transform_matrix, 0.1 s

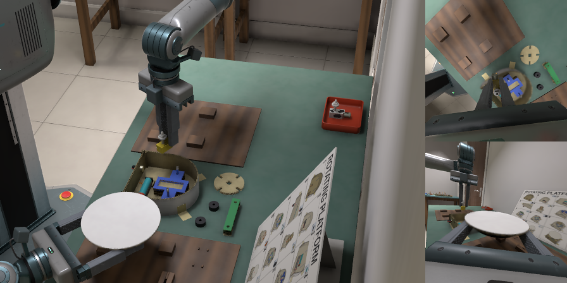R 657 -204 97, 31 95 0, 95 -31 0, 114. L 548 70 99, 0 0 -100, 100 -8 0, 18. Base. Camera 1410 -852 1093, -48 61 -63, 79 61 -2
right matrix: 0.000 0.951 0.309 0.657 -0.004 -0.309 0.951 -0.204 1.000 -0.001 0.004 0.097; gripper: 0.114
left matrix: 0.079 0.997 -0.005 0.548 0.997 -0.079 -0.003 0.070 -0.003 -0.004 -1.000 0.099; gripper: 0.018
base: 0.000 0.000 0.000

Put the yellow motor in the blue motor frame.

right matrix: 0.000 0.951 0.309 0.657 -0.001 -0.309 0.951 -0.204 1.000 0.000 0.001 0.097; gripper: 0.112
left matrix: 0.630 0.777 0.002 0.578 0.777 -0.630 0.000 0.036 0.001 0.002 -1.000 0.099; gripper: 0.000
